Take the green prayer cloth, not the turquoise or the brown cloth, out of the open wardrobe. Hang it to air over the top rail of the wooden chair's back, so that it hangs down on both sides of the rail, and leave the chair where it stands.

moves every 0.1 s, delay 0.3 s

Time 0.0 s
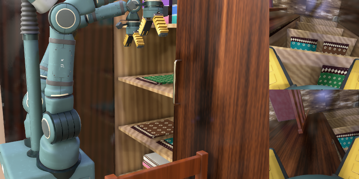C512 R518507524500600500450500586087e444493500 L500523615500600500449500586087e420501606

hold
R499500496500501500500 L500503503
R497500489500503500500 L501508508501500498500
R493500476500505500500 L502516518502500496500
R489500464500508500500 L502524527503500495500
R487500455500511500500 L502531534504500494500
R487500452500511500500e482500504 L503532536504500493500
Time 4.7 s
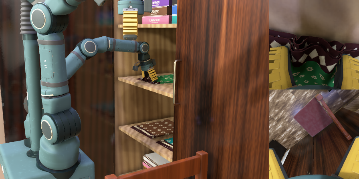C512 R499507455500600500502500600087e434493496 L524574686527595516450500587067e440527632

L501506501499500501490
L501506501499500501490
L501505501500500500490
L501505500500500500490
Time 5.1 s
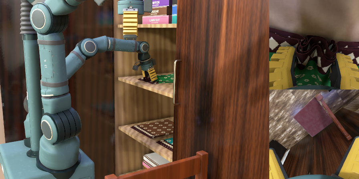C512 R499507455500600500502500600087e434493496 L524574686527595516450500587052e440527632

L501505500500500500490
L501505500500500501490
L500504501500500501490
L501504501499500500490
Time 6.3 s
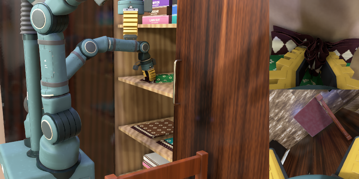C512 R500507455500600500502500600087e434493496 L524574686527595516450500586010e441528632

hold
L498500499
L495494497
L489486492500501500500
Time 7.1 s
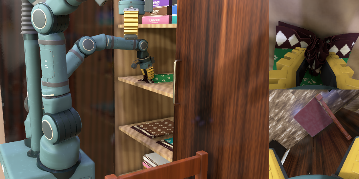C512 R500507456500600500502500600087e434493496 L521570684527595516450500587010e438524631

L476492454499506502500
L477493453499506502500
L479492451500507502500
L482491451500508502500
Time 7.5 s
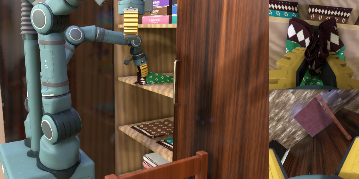C512 R500507456500600500502500600087e434493496 L511564668526596514456499590010e425512624

L485491450499509502500
L488490450499510503500
L492489452499511503500
L494488450499512503500
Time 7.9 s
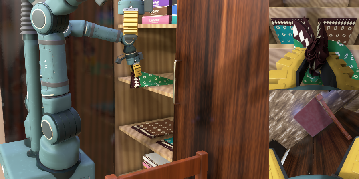C512 R500507456500600500502500600087e434493496 L504561649526596512464498593009e412503617

L495488449499512504500
L495487448499512504500
L496488449499512503500
L496488450499513503500
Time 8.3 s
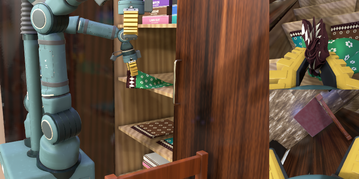C512 R500507456500600500502500600087e434493496 L500557628524597507480498598009e405500612

L496488450499513503500
L496488450499512503500
L496489453499511503500
L496490459499510503500
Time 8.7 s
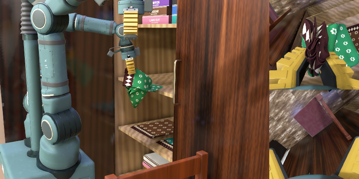C512 R500507456500600500502500600087e434493496 L498551602519598501501499600009e404498608

L496492466500508502500
L498495478500505501500
L499497487499504501500
L500498495
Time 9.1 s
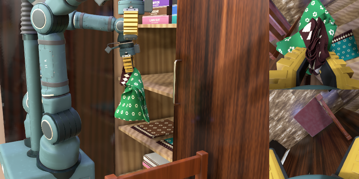C512 R500507456500600500502500600087e434493496 L496546583515599498516500599009e406497604

hold
hold
L500500500
hold
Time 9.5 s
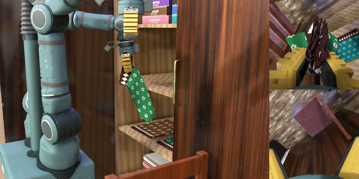C512 R500507456500600500502500600087e434493496 L496545578513599497521501598009e408497603

hold
hold
hold
hold
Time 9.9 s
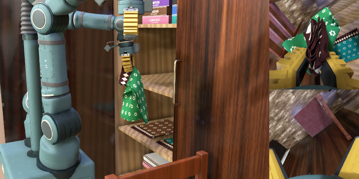C512 R500507456500600500502500600087e434493496 L496545578513599496521501598009e408497603

hold
hold
hold
hold
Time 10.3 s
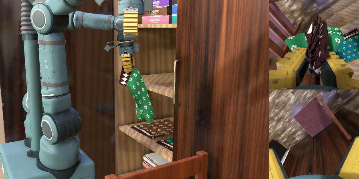C512 R500507456500600500502500600087e434493496 L496545578513599496521501598009e408497603

hold
hold
hold
hold
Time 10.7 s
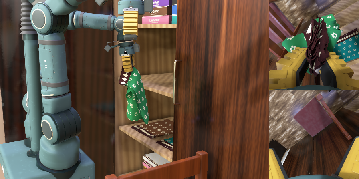C512 R500507456500600500502500600087e434493496 L496545578513599496521501598009e408497603

hold
hold
hold
hold
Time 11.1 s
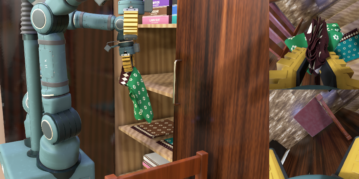C512 R500507456500600500502500600087e434493496 L496545578513599496521501598009e408497603

hold
hold
hold
hold
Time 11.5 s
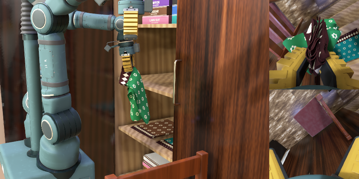C512 R500507456500600500502500600087e434493496 L496545578513599496521501598009e408497603

hold
hold
hold
hold
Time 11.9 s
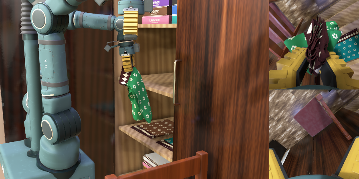C512 R500507456500600500502500600087e434493496 L496545578513599496521501598009e408497603

hold
hold
hold
hold
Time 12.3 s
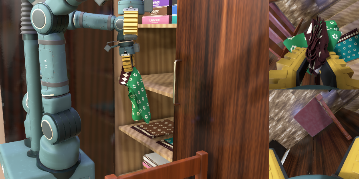C512 R500507456500600500502500600087e434493496 L496545578513599496521501598009e408497603

hold
hold
hold
hold
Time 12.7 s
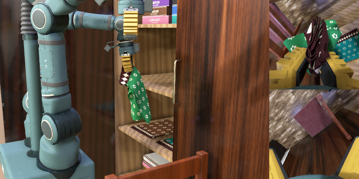C512 R500507456500600500502500600087e434493496 L496545578513599496521501598009e408497603

hold
hold
hold
hold
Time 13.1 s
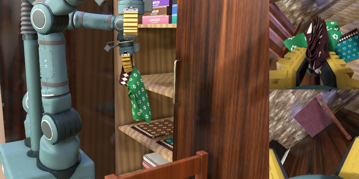C512 R500507456500600500502500600087e434493496 L496545578513599496521501598009e408497603

hold
hold
hold
L502500492500502499500
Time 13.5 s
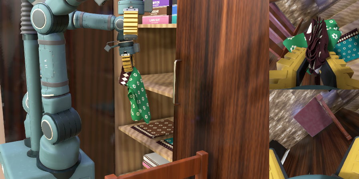C512 R500507456500600500502500600087e434493496 L496545578513599496521501598009e408497603

L505500482499504498500
L509499468498507496500
L512499457497510495500
L514499449496512495500
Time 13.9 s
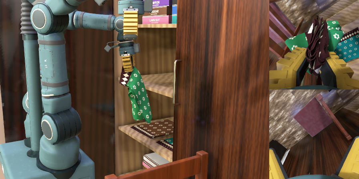C512 R500507456500600500502500600087e434493496 L496545577514599496522501598009e408497603

L514498447495512494500
L515498446495512494500
L515498445495512494500
L515499446495512494500
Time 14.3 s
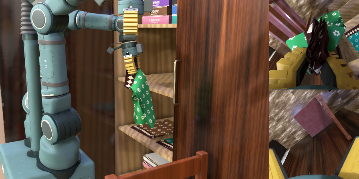C512 R500507456500600500502500600087e434493496 L502544557520597489537503593009e415498599

L515499447496512493500
L515499447496512493500
L515499445495513494500
L515499447495513494500
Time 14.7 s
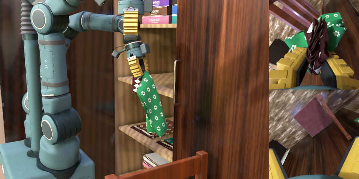C512 R500507456500600500502500600087e434493496 L509544534525594478553505585009e425500592

L515498447495512494500
L515498446495512493500
L515499446495512493500
L514501449496512494500
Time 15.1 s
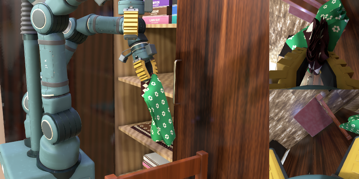C512 R500507456500600500502500600087e434493496 L515544510528590468568505573009e436504583

L514504452497511495500
L512511458498510496500
L509519467500508498500
L506529478502505500500
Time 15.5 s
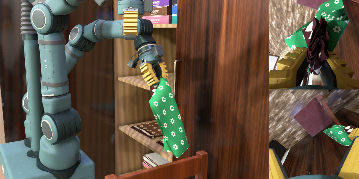C512 R500507456500600500502500600087e434493496 L521543490529586458579503561009e447511570

L504537486504503501500
L502545494506502503500
L500550499507501504500
L499553501508500504500
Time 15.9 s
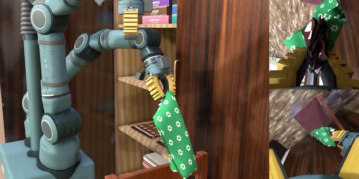C512 R500507456500600500502500600087e434493496 L525551475526586455586501551009e454520558

L499551502508500504500
L498551502508500505500
L498548504508500504500
L495541509507500503500
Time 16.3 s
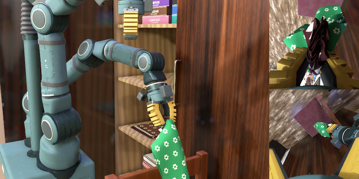C512 R500507456500600500502500600087e434493496 L525575474520592465587500550009e458526554

L491531516505500503500
L486521525
L483512531
L482509533e494481530
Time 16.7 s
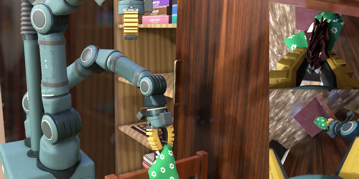C512 R500507455500600500502500600087e434493496 L524593476515596475587500550009e462532551

L481511533
L482516531
L485521528
L488527521501500501500
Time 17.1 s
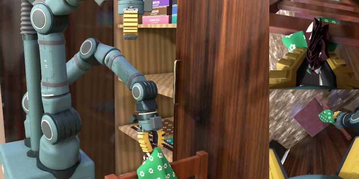C512 R500507456500600500502500600087e434493496 L516601490514596477587500550009e460525561

L492531515
L495533509
L498532504
L500528500
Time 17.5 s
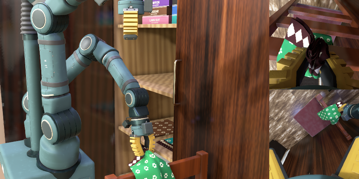C512 R500507456500600500502500600087e434493496 L511609500513596477586500550009e458521569

L501523498
L501516497
L501510498
hold
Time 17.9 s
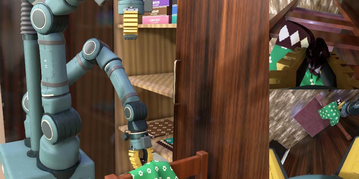C512 R500507456500600500502500600087e434493496 L510624502513596477586500550009e461525567

hold
hold
hold
hold
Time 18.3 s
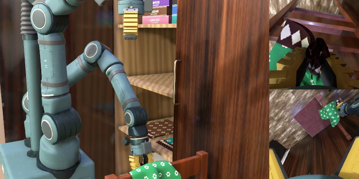C512 R500507456500600500502500600087e434493496 L510627501513596477586500550009e463528565

L500500500500500500540
L499500501500500500540
L499501502500500500540
L499501502500500500540
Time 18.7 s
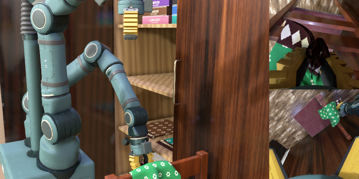C512 R500507456500600500502500600087e434493496 L510627501513596477586500550009e463528565

L499500502500500500540
L498499503500500500540
L498495504500500500539
L497489505
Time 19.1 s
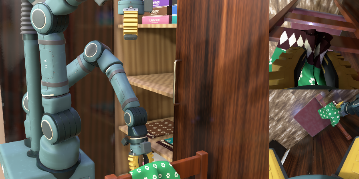C512 R500507456500600500502500600087e434493496 L509628502513596477586500550027e463528565

L495480508501500500500
L493471512
L495462511503500502500
L496455508506500504500
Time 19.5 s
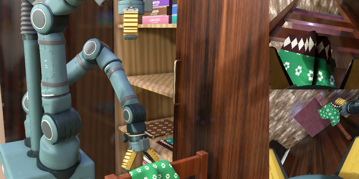C512 R500507456500600500502500600087e434493496 L508625503513596477586500550085e461526567

L498451504509501506500
L498447502511501506500
L499451501510500506500
L499458500509500505500
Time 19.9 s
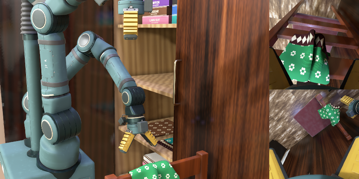C512 R500507456500600500502500600087e434493496 L506607508510598483586500550087e455518572

L499471500507500504500
L500482500504500502500
L500492500502500501500
hold
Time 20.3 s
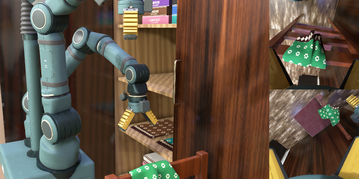C512 R500507456500600500502500600087e434493496 L505587509502600497587500550087e450514570

L500500500
hold
hold
hold
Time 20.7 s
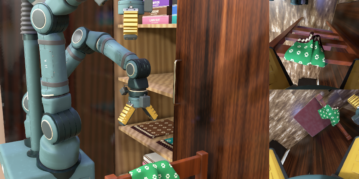C512 R500507456500600500502500600087e434493496 L505584509500600500587500550087e450514569

hold
hold
hold
hold
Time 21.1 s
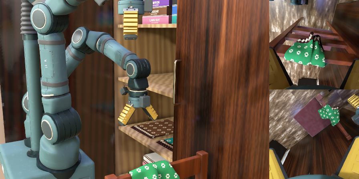C512 R500507456500600500502500600087e434493496 L505584509500600500587500550087e450514569

hold
hold
hold
hold
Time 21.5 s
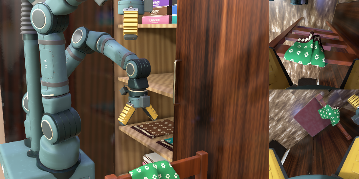C512 R500507456500600500502500600087e434493496 L505584509500600500587500550087e450514569

hold
hold
hold
hold
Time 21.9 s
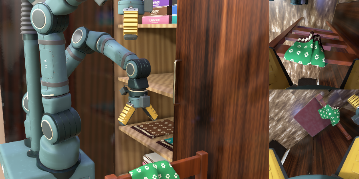C512 R500507456500600500502500600087e434493496 L505584509500600500587500550087e450514569

hold
hold
hold
hold
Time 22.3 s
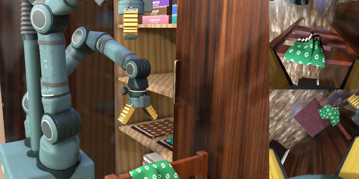C512 R500507456500600500502500600087e434493496 L505584509500600500587500550087e450514569

done
